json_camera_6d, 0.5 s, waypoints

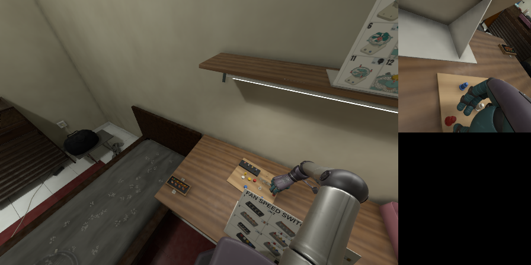R 482 368 828, 0 73 69, -98 15 -15, 20, tips 15 29 124, 24 64 125, 7 64 126, -10 40 66, -22 39 59. Base. Camera 896, 0 -73 -69
{"arm": {"position": [0.482, 0.368, 0.828], "rotation": [0.213, 0.671, -0.710, -0.977, 0.149, -0.152], "gripper": 0.020, "thumb": [0.015, 0.029, 0.124], "index": [0.024, 0.064, 0.125], "middle": [0.007, 0.064, 0.126], "ring": [-0.010, 0.040, 0.066], "little": [-0.022, 0.039, 0.059]}, "base": [0.000, 0.000, 0.000]}

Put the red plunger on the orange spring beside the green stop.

{"arm": {"position": [0.482, 0.395, 0.846], "rotation": [0.214, 0.671, -0.710, -0.977, 0.148, -0.154], "gripper": 0.019, "thumb": [0.015, 0.029, 0.124], "index": [0.024, 0.064, 0.125], "middle": [0.007, 0.063, 0.126], "ring": [-0.010, 0.040, 0.066], "little": [-0.021, 0.039, 0.059]}, "base": [0.000, 0.000, 0.000]}
